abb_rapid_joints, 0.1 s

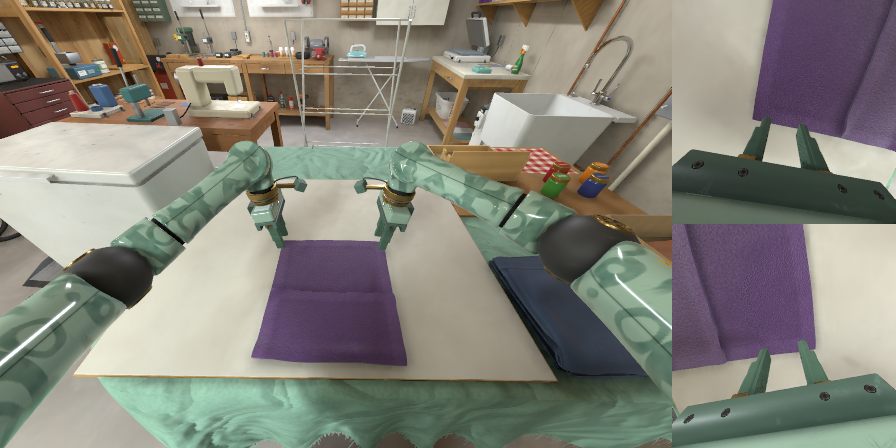R joints 88 21 -76 66 118 -107 -14, 604 -117 871, -5 16 -99, 100 2 -5, 39. L joints 76 18 -53 65 109 -126 -7, 608 141 870, -6 -15 -99, -100 -2 6, 36. Torso joints 258. Base. Head 0 42. Camera 184 0 1299, 74 0 -67, 0 -100 0
T_ROB_R: MoveAbsJ [87.5,20.8,-76.4,65.6,117.9,-107.4,-13.9], vmax, fine, tool0;
T_ROB_R: g_MoveTo 39.1;
T_ROB_L: MoveAbsJ [76.3,18.0,-52.7,64.9,109.3,-126.0,-7.5], vmax, fine, tool0;
T_ROB_L: g_MoveTo 36.2;
Set_torso [257.8];
Set_base [0.0,0.0,0.0];
Set_head [-0.1,41.9];

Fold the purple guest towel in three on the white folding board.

T_ROB_R: MoveAbsJ [87.5,20.2,-76.2,64.0,117.7,-107.5,-14.9], vmax, fine, tool0;
T_ROB_L: MoveAbsJ [76.7,16.9,-52.5,62.6,108.2,-125.5,-9.0], vmax, fine, tool0;
